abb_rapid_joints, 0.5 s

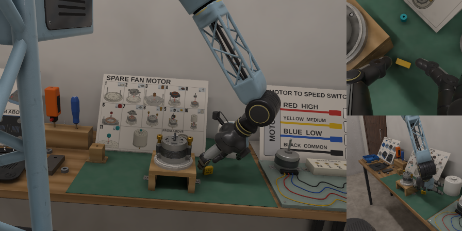R joints 20 87 -35 86 -81 -67 111, 626 -354 832, 37 43 -82, 74 -67 -1, 47, tips 0 -37 176, 30 125 157, 0 33 178, -30 123 158. Torso joints 796. Base. Camera -286 -278 1285, 95 6 -32, 9 -99 6
MoveAbsJ [19.6,86.9,-35.4,86.3,-81.4,-67.4,110.8], vmax, fine, tool0;
g_MoveTo 46.9;
Set_thumb [0.0,-37.3,175.5];
Set_index [30.3,124.6,157.1];
Set_middle [0.0,33.0,177.7];
Set_ring [-30.3,123.4,157.8];
Set_torso [795.7];
Set_base [0.0,0.0,0.0];

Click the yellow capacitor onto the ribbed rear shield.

MoveAbsJ [20.0,88.2,-34.9,85.0,-80.9,-66.9,110.7], vmax, fine, tool0;
g_MoveTo 50.6;
Set_thumb [0.0,-37.6,176.2];
Set_index [30.3,125.2,157.1];
Set_middle [0.0,35.4,178.3];
Set_ring [-30.3,124.8,157.7];
